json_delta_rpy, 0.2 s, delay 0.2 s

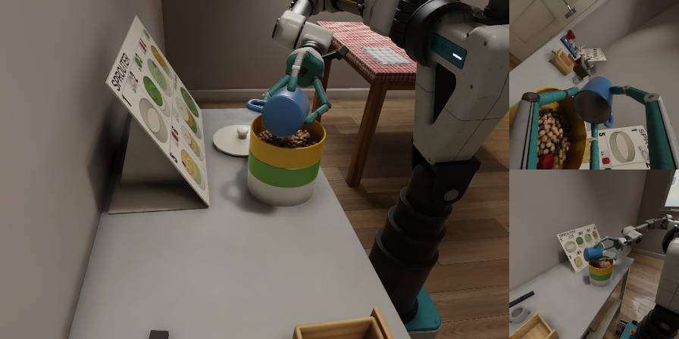R 381 46 1051, 34 93 -14, 84 -23 49, 70, tips 0 -40 199, 35 20 200, -38 23 199. Camera 504 636 1336, -9 -81 -58, -100 7 6

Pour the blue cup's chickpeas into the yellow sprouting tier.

{"arm": {"position": {"x": 2.1, "y": 8.1, "z": 2.6}, "rotation": {"roll": -10.4, "pitch": 3.6, "yaw": -0.6}, "grip": 0.32}}
